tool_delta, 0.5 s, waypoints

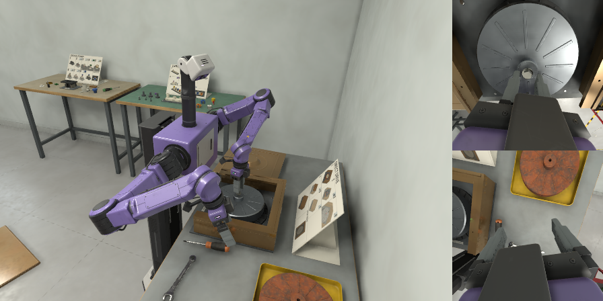R 29 667 701, 37 93 4, 10 0 -99, 94. L 87 808 1132, 0 100 -1, -50 0 -86, 32. Base. Camera 941, 2 47 88, 100 -3 0

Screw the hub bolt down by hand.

R500500499 L500500467500500426500 B500500500
